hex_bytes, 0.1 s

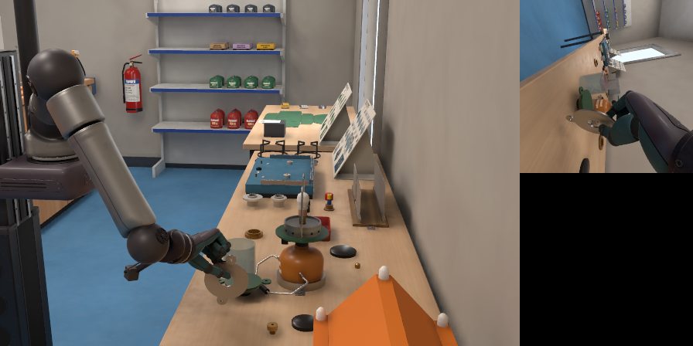R -73 533 1140, 68 71 18, 2 -27 96, 0, tips 16 40 123, 17 53 124, 7 45 63, -10 43 56, -22 42 51. Base. Camera 632, 0 27 96, 100 0 0

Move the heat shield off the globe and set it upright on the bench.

8087EB80A82C7C48D3FEF800800800800800800800800800800800800800800800800800800
